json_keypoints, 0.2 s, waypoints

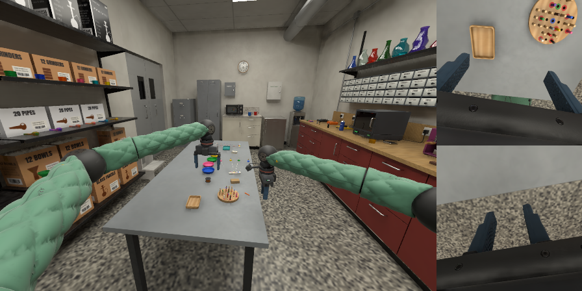R 895 -54 110, -1 0 -100, 99 14 -1, 40. L 932 248 216, -1 0 -100, 0 -100 0, 110. Camera 158 21 576, 94 20 -29, 21 -98 0
{"right": {"points": [896.4, -53.6, 230.3, 865.5, -58.1, 110.6, 924.8, -49.7, 110.0]}, "left": {"points": [933.0, 248.5, 336.1, 932.4, 183.4, 216.2, 932.3, 313.4, 216.1]}}

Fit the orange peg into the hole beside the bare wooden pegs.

{"right": {"points": [950.5, -21.0, 213.3, 920.3, -17.3, 93.4, 979.7, -24.6, 93.2]}, "left": {"points": [949.5, 225.2, 335.9, 949.4, 160.3, 215.8, 949.4, 290.3, 215.9]}}
